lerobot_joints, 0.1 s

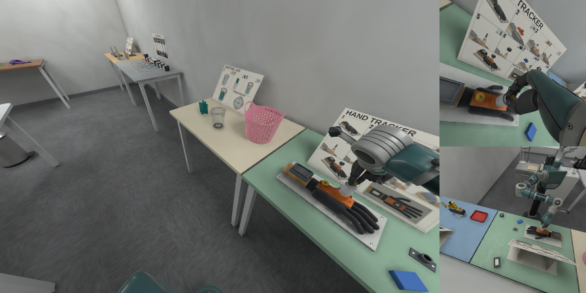R joints 90 45 -87 101 53 -96 88, 602 -194 939, -2 -4 -100, 81 -58 1, 4, tips 15 36 124, 23 51 124, 7 58 125, -10 43 56, -22 41 51. Torso joints 616. Base. Camera 126 39 1346, 65 39 -66, 51 -86 0
{"j1.pos": 90.1, "j2.pos": 44.6, "j3.pos": -87.0, "j4.pos": 101.1, "j5.pos": 53.0, "j6.pos": -95.9, "j7.pos": 88.4, "grip.pos": 4, "thumb_x.pos": 14.7, "thumb_y.pos": 35.7, "thumb_z.pos": 123.9, "index_x.pos": 23.3, "index_y.pos": 50.6, "index_z.pos": 124.2, "middle_x.pos": 7.1, "middle_y.pos": 58.0, "middle_z.pos": 125.0, "ring_x.pos": -10.0, "ring_y.pos": 43.0, "ring_z.pos": 55.9, "little_x.pos": -21.9, "little_y.pos": 41.5, "little_z.pos": 50.8, "t1.pos": 616.5, "forward.pos": 0.0, "left.pos": 0.0, "turn_left.pos": 0.0}

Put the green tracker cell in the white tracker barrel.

{"j1.pos": 90.2, "j2.pos": 44.4, "j3.pos": -87.0, "j4.pos": 101.1, "j5.pos": 52.9, "j6.pos": -96.0, "j7.pos": 88.5, "grip.pos": 0, "thumb_x.pos": 13.7, "thumb_y.pos": 45.7, "thumb_z.pos": 120.9, "index_x.pos": 23.6, "index_y.pos": 52.5, "index_z.pos": 124.9, "middle_x.pos": 6.1, "middle_y.pos": 51.0, "middle_z.pos": 121.1, "ring_x.pos": -9.9, "ring_y.pos": 42.6, "ring_z.pos": 55.9, "little_x.pos": -21.3, "little_y.pos": 40.7, "little_z.pos": 51.4, "t1.pos": 616.5, "forward.pos": -0.1, "left.pos": 0.0, "turn_left.pos": 0.0}
